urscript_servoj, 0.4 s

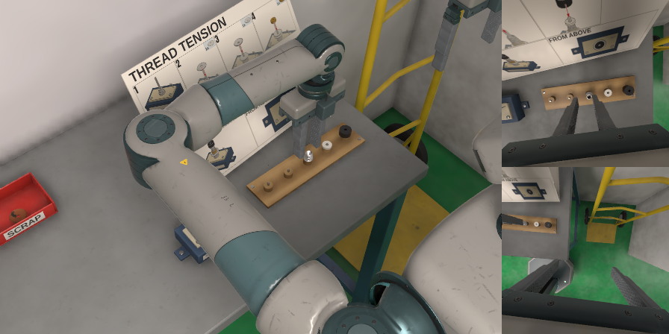R joints 108 70 -81 124 -70 108 -122, 439 -382 240, 0 0 -100, 0 -100 0, 128. L joints 89 7 -88 98 89 -92 95, 529 -78 69, 0 1 -100, 7 -100 -1, 34. Torso joints 612. Base. Camera -94 526 1097, 49 -37 -79, -59 -81 1
servoj([1.8869, 1.2163, -1.4140, 2.1575, -1.2181, 1.8803, -2.1351]) # right
rq_move(0) # right
servoj([1.5487, 0.1227, -1.5367, 1.7137, 1.5533, -1.6114, 1.6559]) # left
rq_move(187) # left
set_torso([0.612])
set_base([0.000, 0.000, 0.0000])

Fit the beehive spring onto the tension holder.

servoj([1.4976, 0.1024, -1.5695, 1.6923, 1.4907, -1.5729, 1.6553]) # left
set_base([0.000, 0.000, -0.0004])
